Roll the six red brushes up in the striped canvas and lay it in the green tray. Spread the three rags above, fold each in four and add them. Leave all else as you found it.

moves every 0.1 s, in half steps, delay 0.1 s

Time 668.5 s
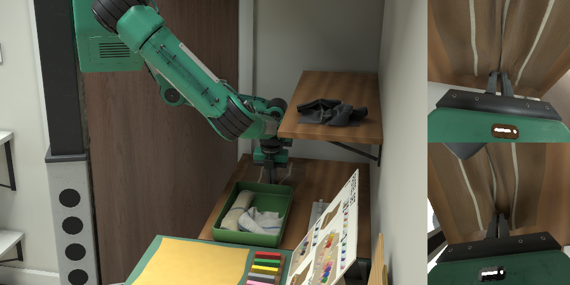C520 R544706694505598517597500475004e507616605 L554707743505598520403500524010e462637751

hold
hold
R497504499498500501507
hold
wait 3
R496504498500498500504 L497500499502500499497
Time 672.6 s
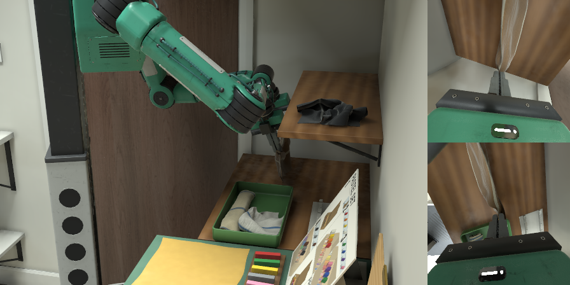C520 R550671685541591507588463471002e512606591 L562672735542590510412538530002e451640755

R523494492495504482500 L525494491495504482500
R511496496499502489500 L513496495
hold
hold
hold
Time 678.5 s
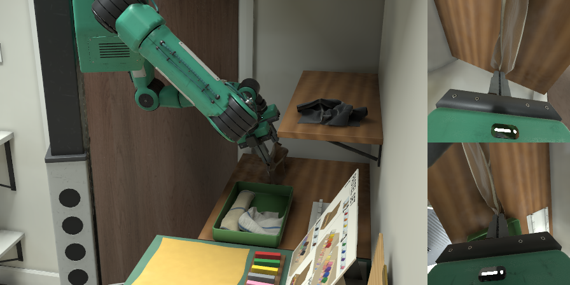C520 R539684689545589505586458471002e507614596 L551685738546588509414542530002e437643759

R467526507 L467528507499498503500
R467526507501498502500 L466528508500498504500
R467528507499498503500 L468526509
R467528507500500504500 L467528507501500502500
R468526509 L469528506501500502500e476502498
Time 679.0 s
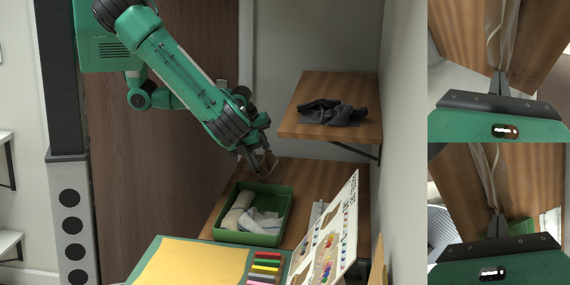C520 R530692691542591506587461471002e503619598 L542693740544589509413539530002e429644761

R467528507501500502500 L467528507502500503500
R469528506501498502500 L470526508
R469528506502498503500e492510509 L469528506500498504500
R470528508502500503500 L470530508500498504500
R472528507501500506500 L472530507500500504500
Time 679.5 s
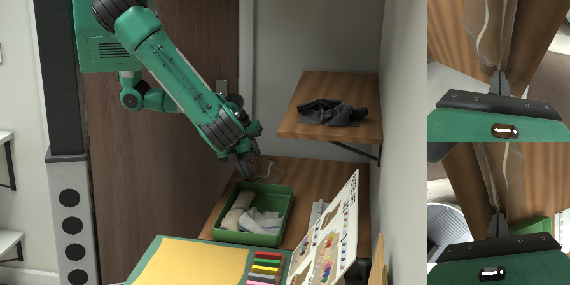C520 R523700693540591507589464471002e499622600 L535701742541591510411536529002e423644761

R475526505 L475526505502500503500
R481518504502498503500 L483516503502500503500
L491508500
R496500498
hold
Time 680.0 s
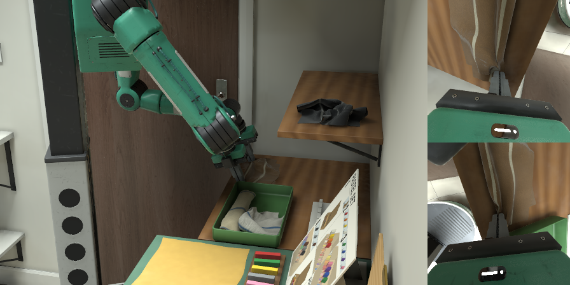C520 R519704694537593508590467472002e497624601 L531705742538592511411534530002e421644761

R499500498
hold
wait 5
R497498499500500500526 L498498501500498500526
hold
L497498499500500500500
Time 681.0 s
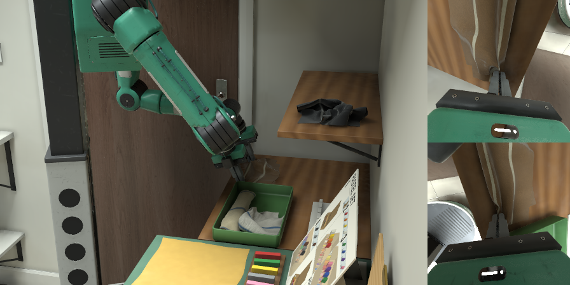C520 R519704693537593508590467472023e497624601 L531705743538592511410534529024e421644761

hold
hold
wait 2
R497488499 L496488500501500502500
R494476501499500503500 L493478500
R494462501500500504500 L495464499502500503500
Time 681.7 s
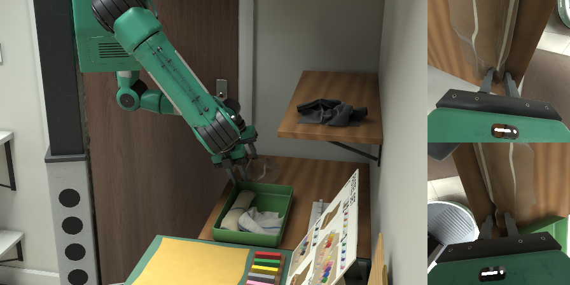C520 R519702693537593508590467472028e498624600 L530703743537592511410533529028e421644762

R496454500501498506500 L496456498501498506500
R505450497502498508500 L504450495502498508500
R514452497503498510500e526474485 L514452492501498511500e538502485
R522456494504498511500 L521454488501498511500
R526456492504498511500 L524456489503496510500
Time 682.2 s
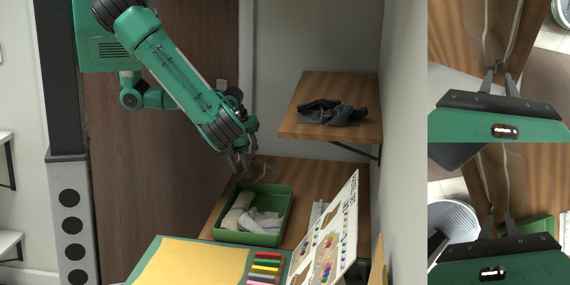C520 R520691693530595510592474472028e503618596 L532692742531594513408526528028e428644760

R527460491501498511500 L525462488504498511500
R529464490501498511500 L531466485502498512500
R534470492502500508500 L537474484502498512500
R536476491502500508500 L539480484502496512500
R530484492502498508500 L532488488504498511500
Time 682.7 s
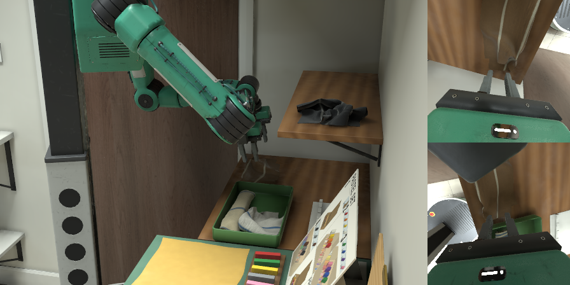C520 R529682691521597512595483473028e508612593 L541684738521597516405516527028e443643755

R521488493 L523490492502498508500
R510494497501500502500 L511494496
L502496499
hold
hold
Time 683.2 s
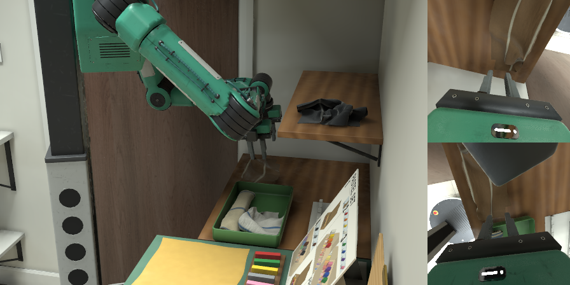C520 R533680690517598514595487473028e509611592 L545683736516597518404511526028e449641753

R497498499
hold
hold
L498500501
hold
hold
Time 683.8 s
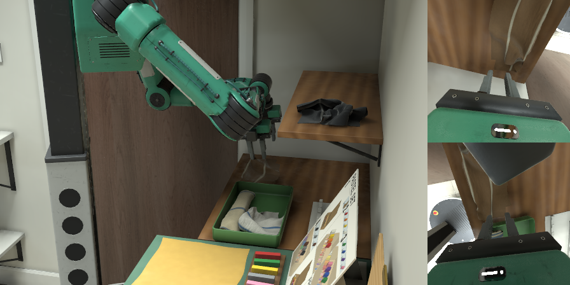C520 R533680690518598514595487473028e509611592 L545683737516597518404511526028e449641753

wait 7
R509504500499500498516 L500504500501500502516
R520512498496500498500 L503512501502500503500
R532520496494500494500 L504520502501498506500
R543526494492502493500 L505528504502498508500
R544530493492502493500 L506530503502498508500
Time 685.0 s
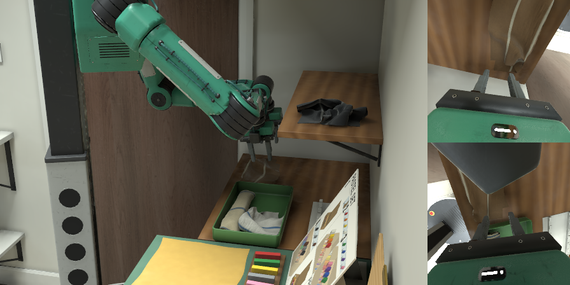C520 R538684689520597511595483474044e509611595 L546686737512597519403507525044e451641753

R544530496493502492500 L506530503502498508500
R541534495493500492500e508498526 L505532504501498506500
R536536495493500492500 L502536503501500506500
R528542496494500494500 L501540502
R520546495495502496500 L500542500
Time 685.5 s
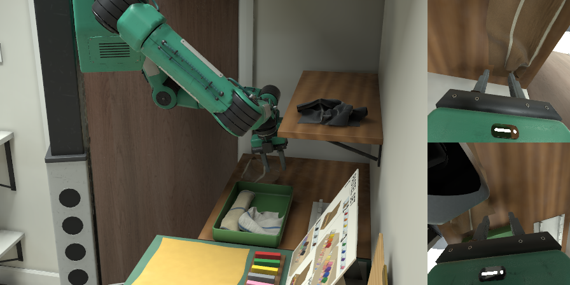C520 R549693688526596504593476474044e510612601 L548696738505598521403500524044e456639751

R512540498 L500536500e506500487
R508526498498500497500 L500526500
R504512500
L497502499
hold
